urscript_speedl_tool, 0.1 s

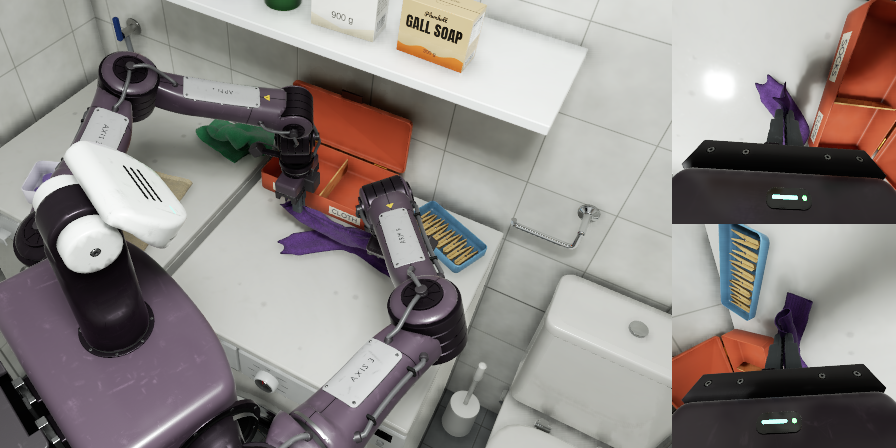R 163 1000 840, 16 88 44, -37 47 -80, 3. L -31 998 933, 3 100 7, 41 -8 91, 3. Base. Camera 1118, 4 75 66, 100 -5 0

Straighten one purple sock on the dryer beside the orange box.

speedl(in_tool([0.002, -0.153, 0.035, 0.32, -0.04, 0.18]), a=5) # right
rq_move(255) # right
speedl(in_tool([0.004, 0.192, -0.028, 0.04, -0.04, 0.19]), a=5) # left
rq_move(255) # left
set_base([0.000, 0.000, 0.00])
